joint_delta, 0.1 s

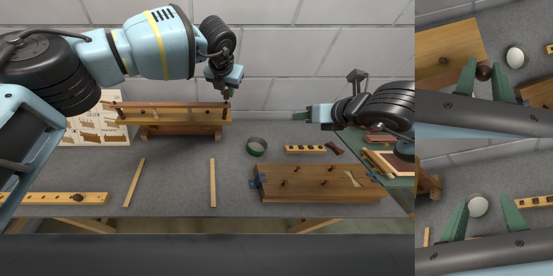R joints 80 72 -53 129 -126 72 51, 507 -323 1115, 74 6 -67, 8 -100 0, 46. L joints 122 3 -97 67 -91 66 38, 613 -74 1143, 44 -25 -86, -49 -87 0, 23. Torso joints 479. Base. Head 0 47. Camera 141 -1 1401, 68 0 -73, 0 -100 0

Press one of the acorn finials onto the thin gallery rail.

R500500500501500499500500 L496495499489497495494487 B500500500
